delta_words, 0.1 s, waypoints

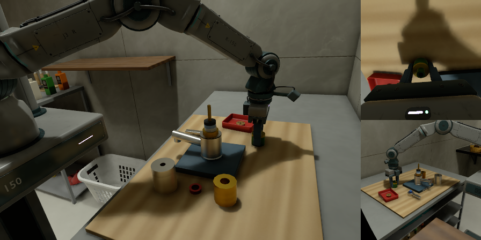R 206 359 628, -1 100 0, -41 0 -91, 39. Base. Camera 392, -4 40 91, 100 10 0

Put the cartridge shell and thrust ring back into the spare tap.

R up 70 tipaway 0 close 6 B500500500
